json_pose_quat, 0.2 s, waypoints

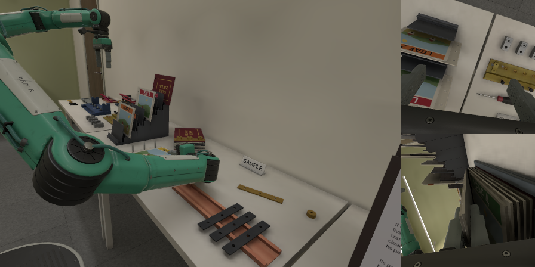R 558 -341 61, 11 98 -16, -3 -16 -99, 7. L 543 197 363, 0 0 -100, 0 100 0, 110. Base. Camera 97 -930 395, 69 66 -31, 71 -71 6
{"right": {"position": [0.558, -0.341, 0.061], "rotation": [0.645, -0.762, 0.045, -0.032], "gripper": 0.007}, "left": {"position": [0.543, 0.197, 0.363], "rotation": [0.001, 0.000, -1.000, 0.000], "gripper": 0.110}, "base": [0.000, 0.000, 0.000]}

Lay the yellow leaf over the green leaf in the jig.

{"right": {"rotation": [0.643, -0.764, 0.045, -0.033], "gripper": 0.025}, "left": {"rotation": [0.000, 0.000, -1.000, 0.000]}}
